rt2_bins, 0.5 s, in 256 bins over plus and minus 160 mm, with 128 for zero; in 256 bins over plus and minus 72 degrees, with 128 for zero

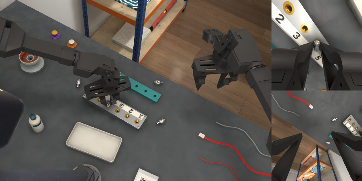R 376 -227 211, -4 4 -100, -58 81 6, 66. L 273 64 40, 1 1 -100, -69 73 0, 14. Camera -163 -172 882, 52 17 -84, 41 -91 8

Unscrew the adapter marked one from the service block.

0 128 128 128 128 128 128 0 126 129 128 128 127 228 212
